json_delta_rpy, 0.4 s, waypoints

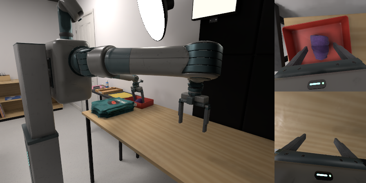R 503 -480 158, 0 0 -100, 0 -100 0, 128. L 843 328 46, 26 3 -97, 11 -99 0, 115. Base. Camera -214 -867 512, 64 74 -22, 76 -65 0

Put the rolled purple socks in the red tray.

{"right": {"position": {"x": -0.1, "y": 0.0, "z": 0.1}}, "left": {"position": {"x": -24.0, "y": -1.5, "z": 87.8}, "rotation": {"roll": -0.1, "pitch": 0.1, "yaw": 0.0}}}
